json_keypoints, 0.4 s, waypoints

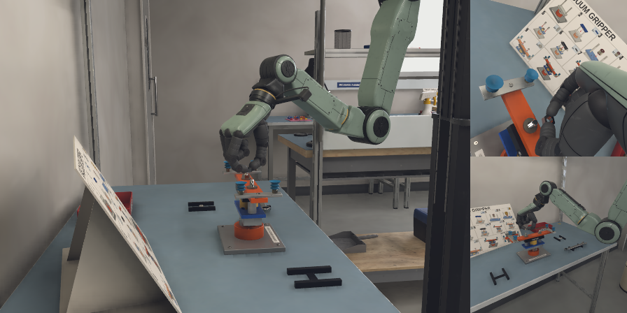R 491 344 176, -1 1 -100, 70 71 0, 4, tips 22 39 128, 24 70 131, 8 54 76, -13 52 68. Base. Camera 426 1383 389, 9 -98 -17, -100 -9 -1
{"arm": {"points": [492.3, 343.3, 296.1, 482.6, 335.3, 176.1, 499.5, 352.5, 176.1], "thumb": [21.9, 39.1, 128.4], "index": [24.2, 70.0, 130.7], "middle": [8.3, 54.5, 75.8], "ring": [-13.3, 51.6, 68.0]}, "base": [0.0, 0.0, 0.000]}

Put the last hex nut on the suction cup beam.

{"arm": {"points": [493.9, 342.9, 283.0, 486.6, 335.9, 163.0, 500.6, 350.3, 163.0], "thumb": [22.6, 45.9, 125.8], "index": [25.5, 63.4, 127.6], "middle": [8.3, 54.6, 75.8], "ring": [-13.2, 51.7, 68.0]}}
